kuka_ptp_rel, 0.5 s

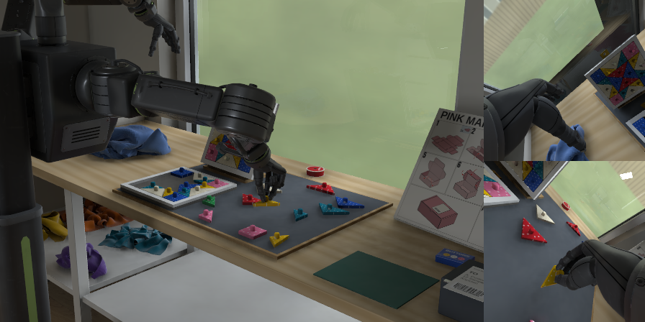R joints 93 82 -120 130 37 -47 63, 426 -299 71, 0 0 -100, 99 11 0, 6, tips 12 29 105, 20 47 106, 5 48 106, -9 35 49, -18 33 45. L joints 139 50 -120 108 91 -68 56, 528 208 365, 0 0 -100, -100 0 0, 81, tips 13 10 103, 18 -89 104, 3 -90 105, -11 -90 102, -24 -88 86. Torso joints 671. Base. Camera -681 -1322 624, 68 68 -29, 71 -71 0

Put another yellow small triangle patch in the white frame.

R: PTP_REL {A1 1.37, A2 -21.93, A3 -0.23, A4 -6.12, A5 12.64, A6 10.35, A7 -19.05}
R: GRIP(0.0)
R: SET_little({little_x -0.4, little_y 0.9, little_z -1.1})
L: PTP_REL {A1 0.08, A2 0.10, A3 -0.02, A4 0.22, A5 -0.08, A6 -0.02, A7 0.13}
